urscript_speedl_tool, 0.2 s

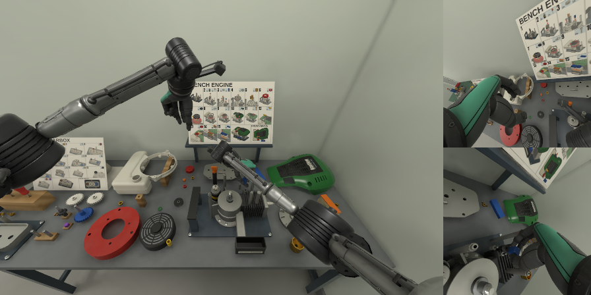R 103 509 445, 17 97 -20, 77 0 64, 12, tips 15 32 124, 24 59 125, 6 59 125, -10 43 56, -22 42 51. L -123 230 450, 0 100 1, 56 1 -83, 41, tips 15 -19 124, 24 -75 125, 6 -75 125, -10 -40 66, -22 -39 59. Base. Head 0 35. Camera 701, 0 59 80, 100 0 0

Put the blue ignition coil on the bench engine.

speedl(in_tool([0.005, 0.001, 0.018, 0.01, -0.01, 0.01]), a=5) # right
rq_move(255) # right
set_thumb([0.000, 0.000, 0.000]) # right
set_index([0.000, 0.000, 0.000]) # right
set_middle([0.000, 0.000, 0.000]) # right
set_ring([0.000, 0.000, 0.000]) # right
set_little([0.000, 0.000, 0.000]) # right
speedl(in_tool([0.000, 0.000, 0.000, 0.00, 0.00, 0.00]), a=5) # left
rq_move(146) # left
set_thumb([0.000, 0.000, 0.000]) # left
set_index([0.000, 0.000, 0.000]) # left
set_middle([0.000, 0.000, 0.000]) # left
set_ring([0.000, 0.000, 0.000]) # left
set_little([0.000, 0.000, 0.000]) # left
set_base([0.000, 0.000, 0.00])
set_head([0.00, 0.00])
